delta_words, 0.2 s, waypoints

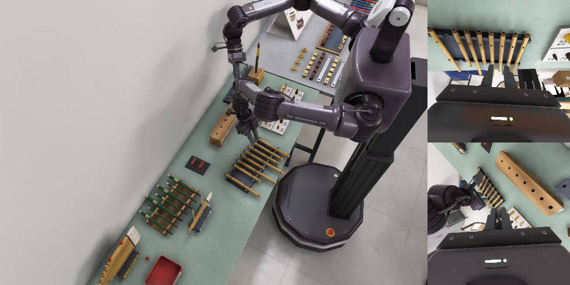R 76 1171 1101, 9 79 -60, -16 61 78, 10. L 150 1325 880, 34 90 -28, 62 0 78, 22. Base. Camera 2220, -2 84 55, 100 3 0

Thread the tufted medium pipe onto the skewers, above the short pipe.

R right 0 tipaway 0 close 10 L right 4 down 35 away 6 ccw 2 B500500500
